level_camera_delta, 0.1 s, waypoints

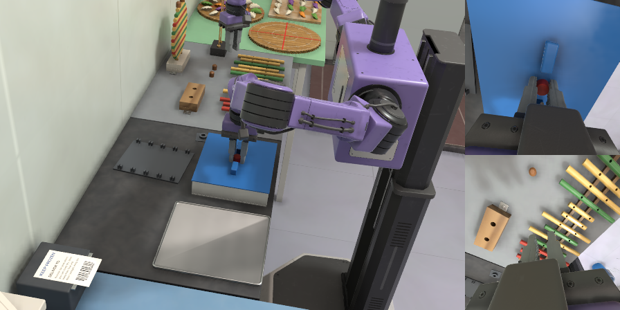R 66 764 1726, 0 100 0, 82 0 57, 18. L 89 864 1220, 0 100 0, 99 0 -16, 20. Base. Camera 926, 5 57 82, 100 -9 0

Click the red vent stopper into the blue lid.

R500501500500499501500 L500498500500500501480 B500500500
